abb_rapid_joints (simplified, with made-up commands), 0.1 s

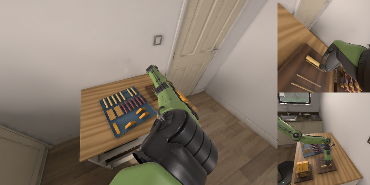R joints 33 53 38 -91 79, 334 -721 62, -20 4 -98, -51 -86 7, 12, tips 15 27 124, 15 66 125, 7 43 74, -10 40 66. Torso joints 783. Base. Head -52 46. Camera 100 -64 659, 43 -55 -72, -79 -61 0
MoveAbsJ [33.0,52.7,38.1,-90.7,79.5], v10, fine, tool0;
g_MoveTo 12.3;
Set_thumb [15.2,27.3,124.2];
Set_index [15.5,66.2,125.4];
Set_middle [6.5,43.0,73.9];
Set_ring [-9.9,40.2,66.0];
Set_torso [783.0];
Set_base [0.0,0.0,0.0];
Set_head [-52.1,46.1];

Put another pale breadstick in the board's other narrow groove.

MoveAbsJ [32.9,52.6,38.3,-90.8,79.5], v20, fine, tool0;
g_MoveTo 12.6;
Set_thumb [15.4,27.4,124.2];
Set_index [15.3,65.6,125.4];
Set_middle [6.5,43.2,74.2];
Set_ring [-9.9,40.2,66.2];
Set_base [0.0,0.0,1.0];
